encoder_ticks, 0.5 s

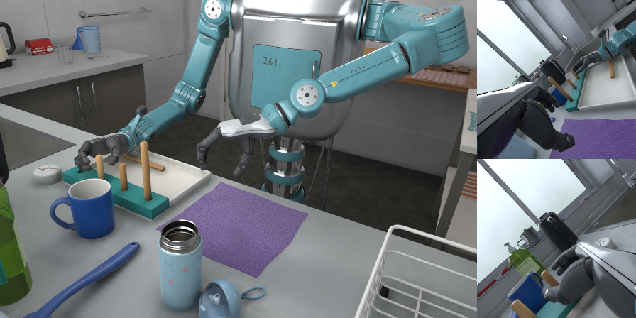R joints 8 19 -2 90 -14 -1 119, 594 -295 74, 78 62 -5, 63 -78 4, 37, tips 16 21 125, 21 73 125, 4 72 126. L joints 102 27 -118 93 59 -9 38, 558 -3 115, 17 -29 -94, -51 79 -34, 60, tips 15 -9 125, 21 -85 125, 4 -84 125. Torso joints 300. Base. Camera 1188 282 479, -83 -33 -45, -38 92 4
2140,2263,2023,3072,1894,2040,3404,37,16,21,125,21,73,125,4,72,126,3208,2357,703,3101,2720,1951,2477,60,15,-9,125,21,-85,125,4,-84,125,300,0,0,2048

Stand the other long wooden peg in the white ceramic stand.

2086,2508,1926,3222,1928,1890,3452,38,16,21,125,21,74,125,4,73,125,3210,2357,702,3102,2721,1950,2477,60,15,-9,125,21,-84,125,4,-84,125,299,0,0,2048
